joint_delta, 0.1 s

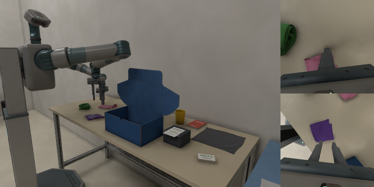R joints 102 35 -114 137 83 -71 42, 410 -140 162, 0 0 -100, 86 -50 0, 37. L joints 79 32 -104 93 78 -71 -4, 611 165 14, 0 0 -100, 93 36 0, 0. Torso joints 756. Base. Camera -204 -1446 528, 61 76 -23, 78 -62 0

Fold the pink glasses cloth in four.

L498500500498499501499501
